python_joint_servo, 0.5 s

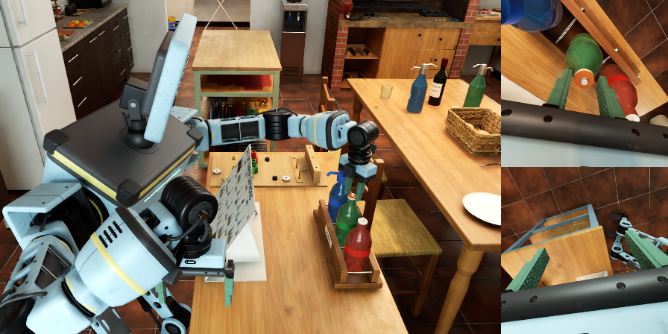R joints 131 57 -72 111 110 -116 -51, 421 -298 359, 0 -1 -100, -94 -34 0, 110. L joints 116 43 -78 66 85 -101 78, 617 369 225, 1 -1 -100, 83 -56 1, 36. Torso joints 413. Base. Camera 699 -749 941, -31 80 -50, 93 37 2
right.servo_j([2.284, 1.000, -1.251, 1.931, 1.914, -2.020, -0.890])
right.gripper.move(0.110)
left.servo_j([2.031, 0.751, -1.353, 1.151, 1.486, -1.766, 1.363])
left.gripper.move(0.036)
torso.move(0.413)
base.move(0.000, 0.000, 0.000)

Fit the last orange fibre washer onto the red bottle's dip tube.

right.servo_j([2.277, 1.001, -1.255, 1.934, 1.910, -2.015, -0.890])
left.servo_j([2.142, 0.764, -1.342, 1.079, 1.496, -1.882, 1.351])
torso.move(0.415)
